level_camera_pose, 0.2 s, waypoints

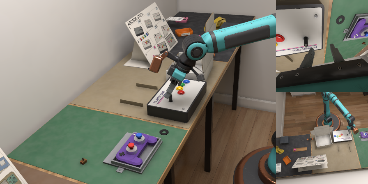R 71 701 1209, -48 88 2, -24 -11 -97, 49. Base. Camera 1680, -4 49 87, 100 8 0
R518675552452588502476489403049 B500500500

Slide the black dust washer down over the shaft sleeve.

R515677544464593502462488408053
